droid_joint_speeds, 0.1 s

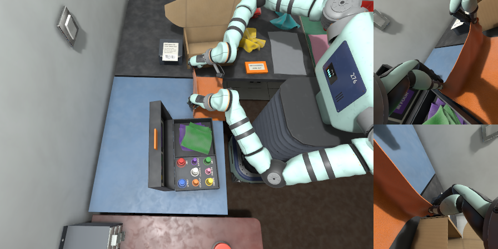R joints 65 55 -72 107 54 -98 102, 549 -232 101, 11 -33 -94, 99 -6 14, 0, tips 13 36 105, 18 42 105, 4 38 105. L joints 54 19 -46 90 45 -82 62, 551 -28 101, 13 -6 -99, -90 42 -14, 0, tips 12 -35 106, 19 -42 106, 6 -40 105. Torso joints 265. Base. Camera 601 379 870, -2 -39 -92, -100 1 2

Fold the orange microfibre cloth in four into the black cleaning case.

[-0.03, 0.14, -0.18, 0.48, -0.23, -0.29, 0.49, 1.00, 0.000, 0.000, 0.000, 0.000, 0.000, 0.000, 0.000, 0.000, 0.000, -0.27, 0.10, -0.04, 0.47, -0.36, 0.04, 0.18, 1.00, 0.000, 0.000, 0.000, 0.000, 0.000, 0.000, 0.000, 0.000, 0.000, 0.003, 0.000, 0.000, 0.00]
